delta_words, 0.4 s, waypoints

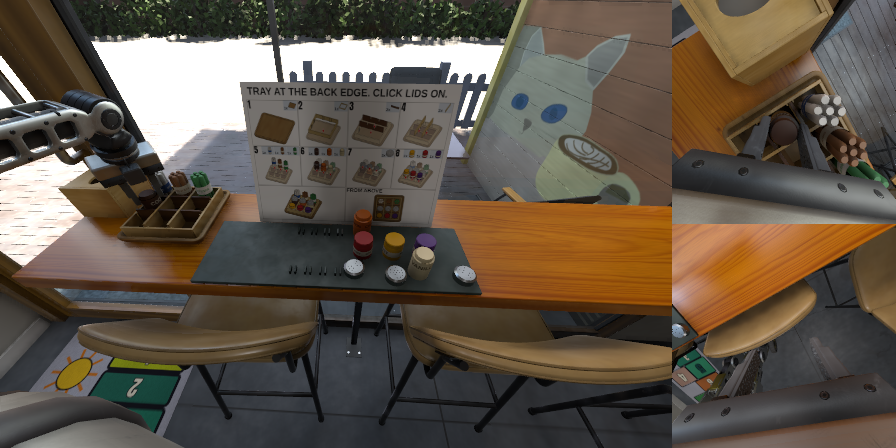R 510 230 159, 0 100 0, 96 0 -30, 70. L -451 348 474, -18 97 19, 73 0 68, 38. Base. Head 17 43. Camera 413, 0 68 73, 100 0 0

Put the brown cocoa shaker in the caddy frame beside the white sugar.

R right 0 L down 5 open 14 B500500500 E499500
